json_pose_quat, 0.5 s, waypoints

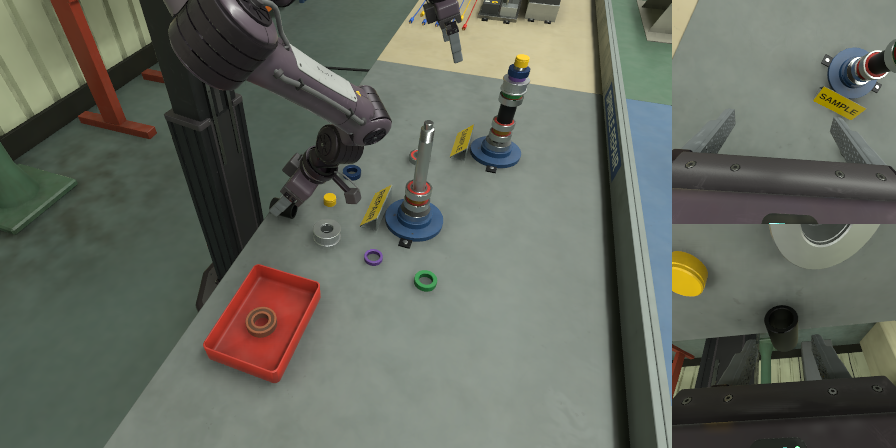R 218 -150 865, -60 -8 -80, 12 -99 0, 62. L 380 364 1021, 30 17 -94, 50 -87 0, 110. Base. Camera 648 -691 1477, -35 61 -71, 88 48 -1
{"right": {"position": [0.218, -0.150, 0.865], "rotation": [0.021, 0.947, 0.056, -0.317], "gripper": 0.062}, "left": {"position": [0.380, 0.364, 1.021], "rotation": [0.045, -0.951, -0.255, -0.168], "gripper": 0.110}, "base": [0.000, 0.000, 0.000]}

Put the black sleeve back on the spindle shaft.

{"right": {"position": [0.217, -0.150, 0.841], "rotation": [0.020, 0.947, 0.057, -0.316], "gripper": 0.022}, "left": {"rotation": [0.045, -0.951, -0.255, -0.169]}}
